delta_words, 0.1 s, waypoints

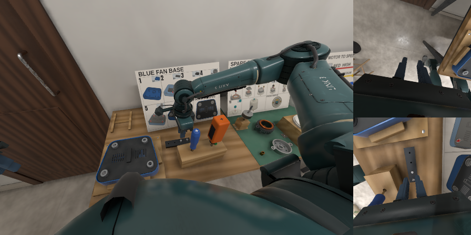R 21 416 311, 0 100 -1, -28 1 96, 17. L -502 354 134, -1 100 0, 98 1 21, 27. Base. Head -19 46. Camera 499, 0 72 70, 100 0 0

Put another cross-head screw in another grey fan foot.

R right 1 down 18 tipaway 0 L right 1 tipaway 1 B500500500 E501500
